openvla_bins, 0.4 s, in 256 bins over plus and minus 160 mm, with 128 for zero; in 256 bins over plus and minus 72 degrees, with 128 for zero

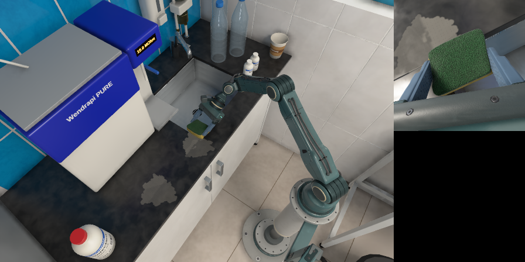R 11 -19 1166, -57 75 34, -60 -66 45, 78. Camera 1905, -6 -52 -85

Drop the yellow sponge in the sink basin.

137 83 145 132 140 138 176
